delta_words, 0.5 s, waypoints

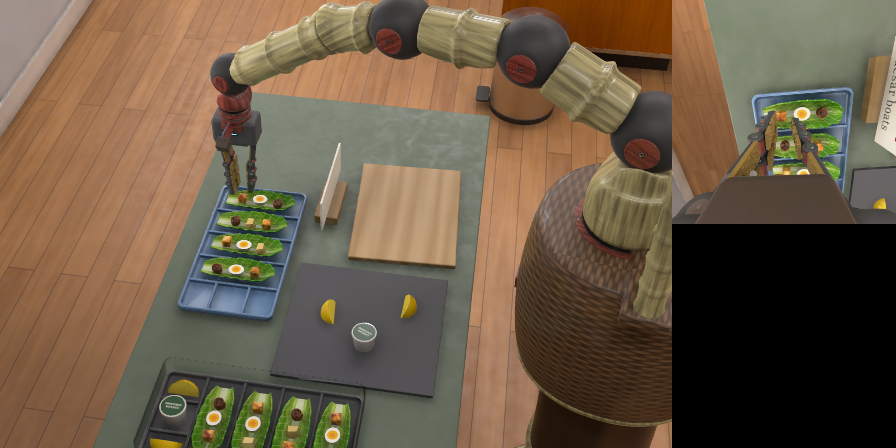R -208 1388 1595, 1 100 0, 98 -1 -21, 22. Base. Camera 2316, 0 69 73, 100 1 0

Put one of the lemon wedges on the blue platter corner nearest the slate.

R right 72 up 71 near 66 tipaway 0 open 10
